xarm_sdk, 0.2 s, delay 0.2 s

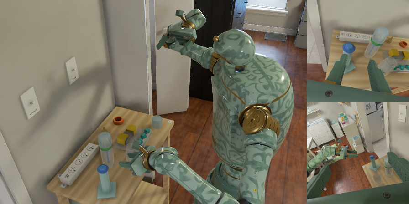R 352 -108 524, 65 70 -29, 72 -69 -7, 110. L 569 223 246, 64 -58 -50, -66 -75 3, 41. Base. Camera 534 994 1066, -8 -80 -59, -99 11 -3
right.set_servo_cartesian([352.0, -108.4, 524.1, -165.6, -72.5, 32.3])
right.set_gripper_position(850)
left.set_servo_cartesian([569.1, 223.3, 245.5, 176.8, -59.7, -38.6])
left.set_gripper_position(313)
base.move(0.0, 0.0, 0.0)

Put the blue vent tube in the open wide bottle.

right.set_servo_cartesian([352.7, -108.7, 523.9, -165.4, -72.5, 32.2])
left.set_servo_cartesian([651.6, 184.4, 222.7, 180.0, -46.2, -41.3])
base.move(0.1, 0.1, 0.0)
